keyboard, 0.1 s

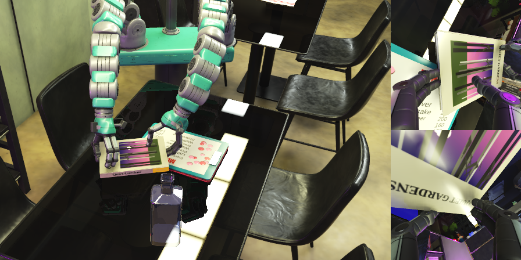R -245 993 1080, 2 88 -47, 65 -37 -66, 59, tips 0 -39 145, 12 38 147, -12 37 147. L -64 982 1148, -45 87 -20, -88 -48 -8, 58, tips 0 39 145, 12 -37 146, -12 -37 146. Camera 1065, 4 62 79, 100 -6 0

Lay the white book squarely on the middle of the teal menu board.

R> d12 r1 w14 e3 x16 L> d15 r1 w5 e3 x16
